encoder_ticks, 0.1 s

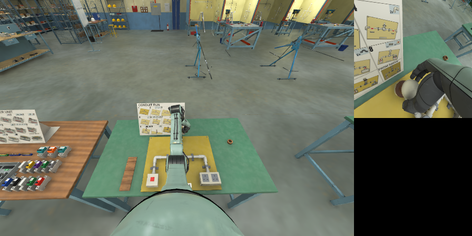R joints 0 37 71 -16 -99 61, 723 -22 125, -15 31 -94, 40 -85 -34, 67, tips 19 12 149, 31 98 150, 8 99 150, -13 48 79. Torso joints 780. Base. Head 0 45. Camera 111 0 891, 71 0 -71, 0 -100 0
2044,2464,2851,1868,916,2747,67,19,12,149,31,98,150,8,99,150,-13,48,79,780,0,0,2048,2047,2559

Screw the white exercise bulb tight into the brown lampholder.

2057,2451,2875,1911,963,2525,66,19,14,149,31,99,150,8,98,150,-13,49,79,780,0,0,2048,2047,2559
